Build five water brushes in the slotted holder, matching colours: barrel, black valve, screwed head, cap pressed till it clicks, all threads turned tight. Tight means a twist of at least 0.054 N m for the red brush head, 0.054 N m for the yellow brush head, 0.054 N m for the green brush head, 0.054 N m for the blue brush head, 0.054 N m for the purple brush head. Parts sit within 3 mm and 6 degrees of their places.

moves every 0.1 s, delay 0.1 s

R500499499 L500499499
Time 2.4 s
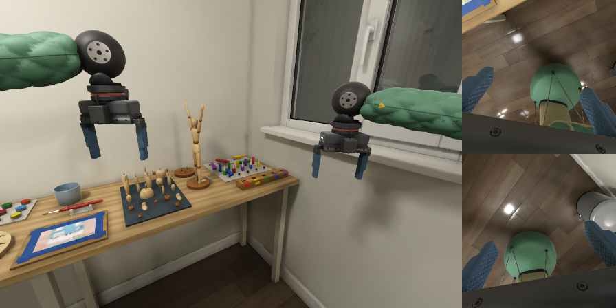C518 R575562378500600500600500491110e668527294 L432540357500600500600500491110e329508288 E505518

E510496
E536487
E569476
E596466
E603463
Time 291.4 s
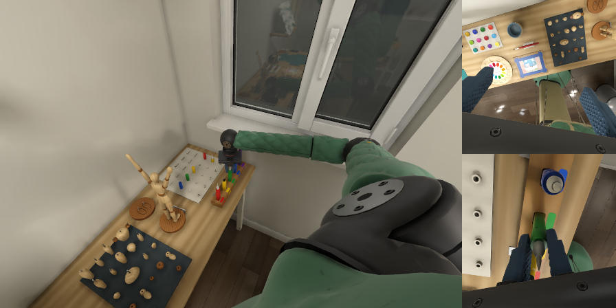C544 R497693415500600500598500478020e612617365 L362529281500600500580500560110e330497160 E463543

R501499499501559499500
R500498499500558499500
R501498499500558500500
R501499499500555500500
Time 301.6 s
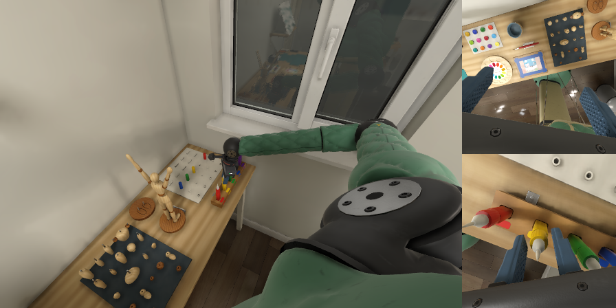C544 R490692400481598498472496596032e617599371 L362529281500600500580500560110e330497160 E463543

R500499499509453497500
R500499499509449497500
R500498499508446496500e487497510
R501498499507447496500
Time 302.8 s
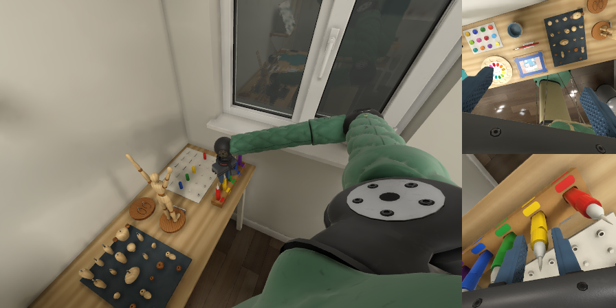C544 R490692400499600500432499427032e608594378 L362529281500600500580500560110e330497160 E463543

R501499499500501499500
R501499499500521499500
R500499499500539500500
R500499499500550500500
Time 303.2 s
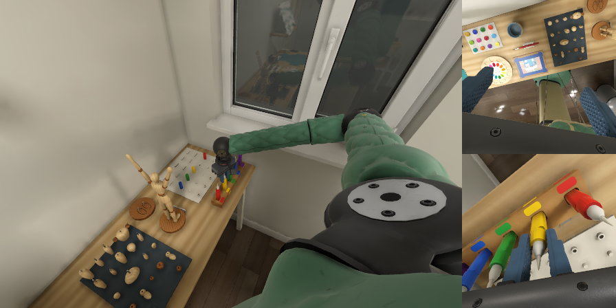C544 R490692400500600500417500444020e608595378 L362529281500600500580500560110e330497160 E463543

R501499499500556500500
R501500499500558500500
R500500499500559500500
R500500499500560500500e495509499
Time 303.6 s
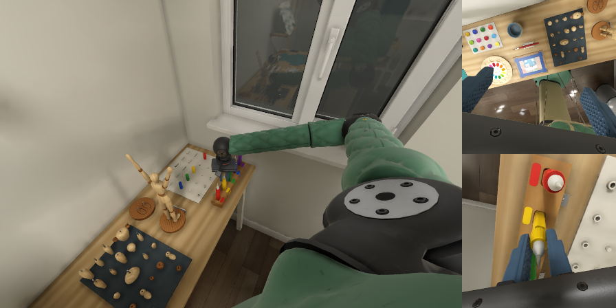C544 R490692400500600500402500520020e609599376 L362529281500600500580500560110e330497160 E463543

R500500499500560500500
R500500499500560500500
R501500499500560500500
R501500499500561500500
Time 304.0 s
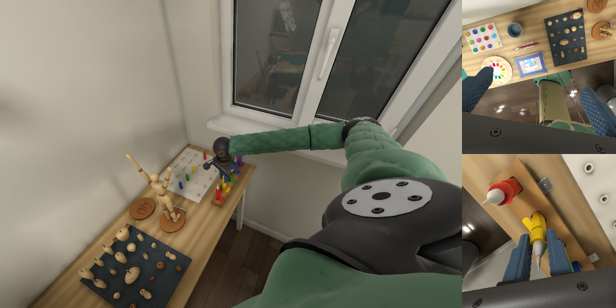C544 R490692400500600500451500587020e610602374 L362529281500600500580500560110e330497160 E463543

R500500499500560500500
R500500499500561500500
R500500499500561500500e495512497
R500500499500560500500
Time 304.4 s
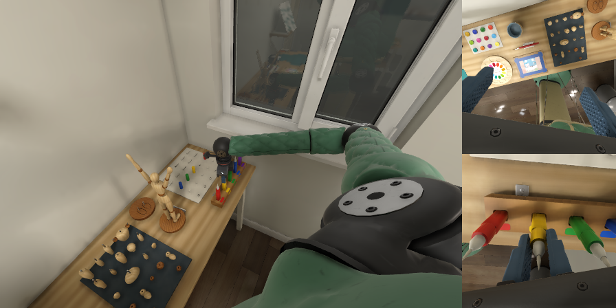C544 R490692400500600500533500594020e610606372 L362529281500600500580500560110e330497160 E463543

R500500499500561500500
R500500499500560500500
R500500499500560500500
R500500499500560500500e496513496
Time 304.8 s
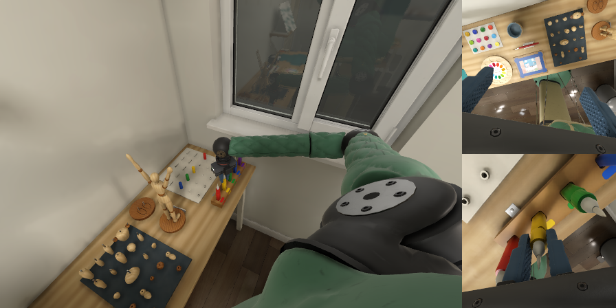C544 R490692400500600500593500537020e610611370 L362529281500600500580500560110e330497160 E463543

R500500499500560500500
R500500499500561500500
R500500499500560500500
R501500499500560500500
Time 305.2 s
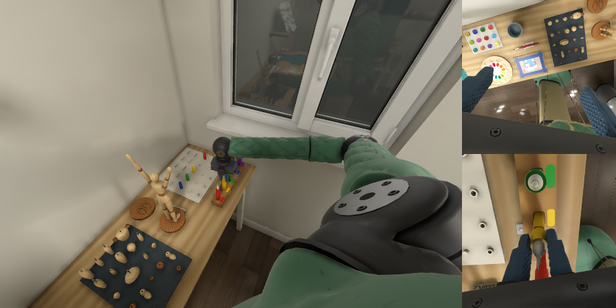C544 R490692400500600500589500454020e610615367 L362529281500600500580500560110e330497161 E463543

R501500499500560500500e496516492
R500500499501560500500
R500500499501552500500
R501499499500538500508
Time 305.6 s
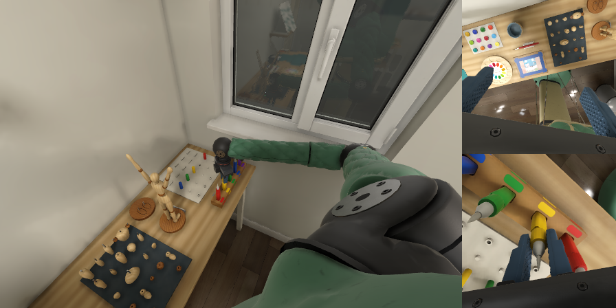C544 R490692400500600500528500404020e610622363 L362529281500600500580500560110e330497161 E463543

R501499499500513500500
R500499499500488500500
R500498500500464500500e496490510
R500498499500449500500
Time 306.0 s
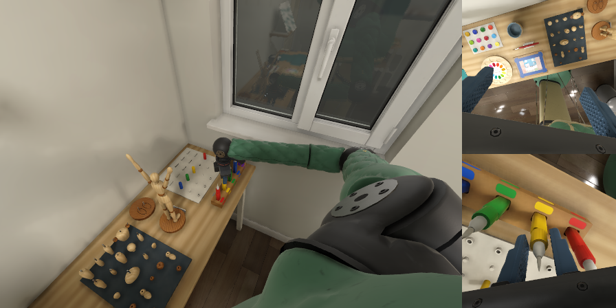C544 R490693400500600500536500407028e610621364 L362529281500600500580500560110e330497160 E463543

R501497499500442500500
R501498499500439500500
R501498500500440500500
R500498499500440501500
